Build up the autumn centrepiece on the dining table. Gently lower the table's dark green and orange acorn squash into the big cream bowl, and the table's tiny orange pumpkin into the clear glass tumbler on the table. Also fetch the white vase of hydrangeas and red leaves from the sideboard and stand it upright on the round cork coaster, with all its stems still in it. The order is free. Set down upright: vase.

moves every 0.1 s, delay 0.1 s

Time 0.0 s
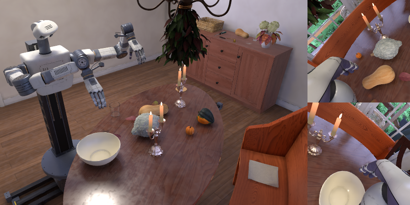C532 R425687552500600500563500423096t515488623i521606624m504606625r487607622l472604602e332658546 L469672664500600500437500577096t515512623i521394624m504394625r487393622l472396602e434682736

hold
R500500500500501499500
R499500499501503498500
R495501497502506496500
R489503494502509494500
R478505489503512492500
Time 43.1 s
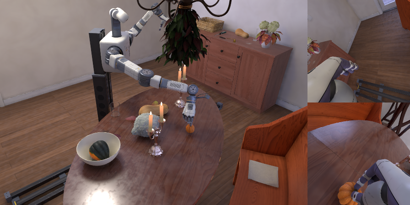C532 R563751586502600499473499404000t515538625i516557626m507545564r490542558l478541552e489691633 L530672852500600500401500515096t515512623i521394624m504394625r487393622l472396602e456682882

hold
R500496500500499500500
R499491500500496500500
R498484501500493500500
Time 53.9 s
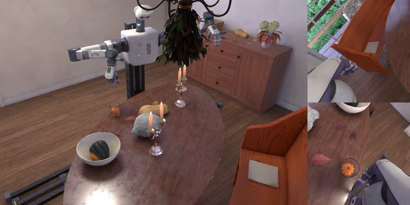C532 R434715665535590525453540421010t515529625i515564626m506544574r490541566l478539560e353676703 L621672756500600500456500590096t515512623i521394624m504394625r487393622l472396602e603682834

R504491535506500493500
R503494525505500496500
R503497516503500497500
R502499508
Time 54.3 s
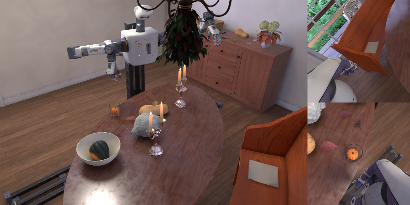C532 R436712676541586530456548424010t515529625i515564626m506544574r490541566l478539560e350675708 L621672756500600500456500590096t515512623i521394624m504394625r487393622l472396602e603682834

hold
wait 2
B500500501
B500502504
B499505507
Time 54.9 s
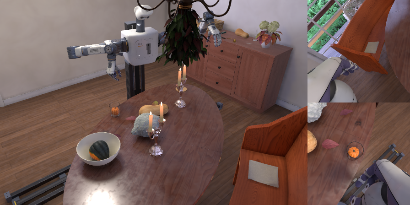C532 R436712677542586530456548424010t515529625i515564626m506544574r490541566l478539560e350675709 L621672756500600500455500590096t515512623i521394624m504394625r487393622l472396602e603682835

B498509511
B498512515
B497514519
B496517523
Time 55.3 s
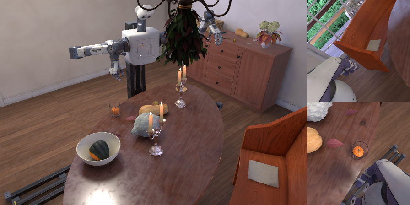C532 R444712678541586532459548423010t515529625i515564626m506544574r490541566l478539560e358675706 L625672765500600500452500588096t515512623i521394624m504394625r487393622l472396602e605682844

B497520527
B497523530
B496527533
B496531536
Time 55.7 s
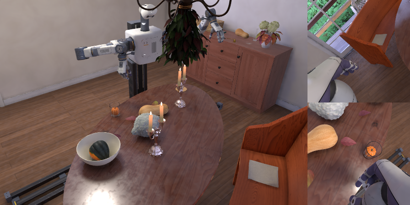C532 R461712682538586535466548419010t515529625i515564626m506544574r490541566l478539560e374675703 L634672783500600500445500583096t515512623i521394624m504394625r487393622l472396602e607683862

B497534539
B498537543
B499542546
B500545549
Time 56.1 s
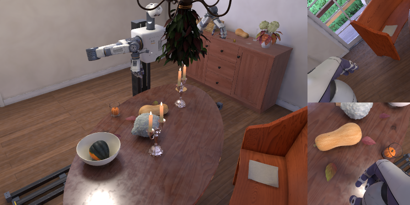C532 R487712691533586540476548416010t515529625i515564626m506544574r490541566l478539560e399675700 L646672813500600500435500576096t515512623i521394624m504394625r487393622l472396602e611683888

B502549551
B504552554
B506555555
B509558558
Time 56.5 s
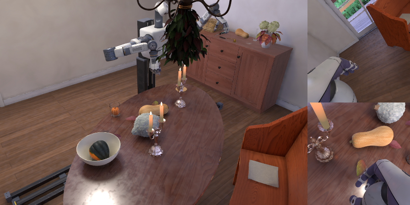C532 R522712706526586545490548413010t515529625i515564626m506544574r490541566l478539560e436675701 L661672852500600500424500565096t515512623i521394624m504394625r487393622l472396602e613683921

B513560559
B516562561
B519565563
B523567565
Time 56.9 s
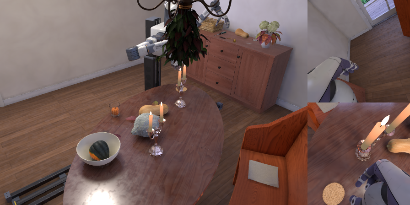C532 R558712724519586548504548413010t515529625i515564626m506544574r490541566l478539560e469675705 L672672890500600500414500552096t515512623i521394624m504394625r487393622l472396602e615683947

B528566565
B532566566
B534565566
B538565567
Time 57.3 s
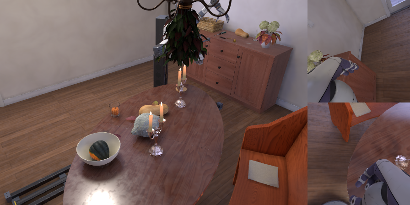C532 R610712757508586551523548416010t515529625i515564626m506544574r490541566l478539560e533675720 L684672944500600500405500532096t515512623i521394624m504394625r487393622l472396602e615683990

R499499501500500500500 B542564568
B546561568
B549558567
B549554565
